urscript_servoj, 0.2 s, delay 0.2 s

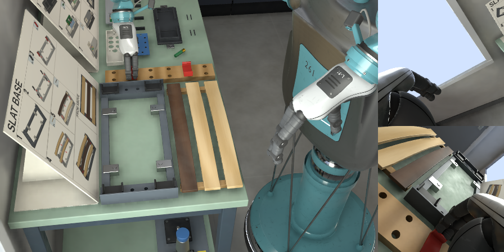R joints 80 74 -76 85 119 -66 -69, 494 -397 38, -1 0 -100, 35 94 0, 42, tips 15 19 124, 21 76 126, 4 76 125. L joints 118 53 -50 105 83 -115 46, 468 289 397, 0 0 -100, -100 0 0, 96, tips 15 12 123, 21 -106 124, 4 -106 125. Torso joints 229. Base. Camera 876 658 961, -33 -61 -72, -89 46 2
servoj([1.3907, 1.2873, -1.3286, 1.4784, 2.0782, -1.1522, -1.1966]) # right
rq_move(145) # right
set_thumb([0.015, 0.019, 0.124]) # right
set_index([0.021, 0.076, 0.126]) # right
set_middle([0.004, 0.076, 0.125]) # right
servoj([2.0586, 0.9210, -0.8770, 1.8257, 1.4535, -2.0101, 0.8044]) # left
rq_move(0) # left
set_thumb([0.015, 0.012, 0.123]) # left
set_index([0.021, -0.106, 0.124]) # left
set_middle([0.004, -0.106, 0.125]) # left
set_torso([0.229])
set_base([0.000, 0.000, 0.0000])

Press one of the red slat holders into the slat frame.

servoj([1.4320, 1.3003, -1.2999, 1.4986, 2.0696, -1.2080, -1.1509]) # right
rq_move(184) # right
set_thumb([0.019, 0.060, 0.109]) # right
set_index([0.021, 0.046, 0.117]) # right
set_middle([0.005, 0.059, 0.120]) # right
set_base([0.000, 0.000, 0.0001])
